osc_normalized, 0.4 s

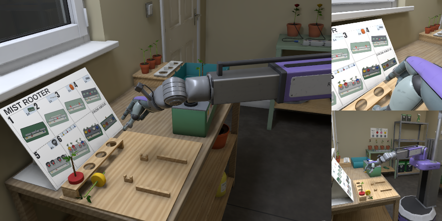R 815 283 163, 57 37 -74, 57 -82 2, 33, tips 15 12 122, 16 83 123, 6 36 87, -8 31 78, -18 32 70. Camera 338 1007 616, 37 -82 -44, -92 -39 -5

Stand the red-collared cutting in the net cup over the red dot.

[0.192, 0.534, -0.143, -0.017, 0.041, 0.410, 0.30, 0.000, 0.000, 0.000, 0.000, 0.000, 0.000, 0.000, 0.000, 0.000, 0.000, 0.000, 0.000, 0.000, 0.000, 0.000]
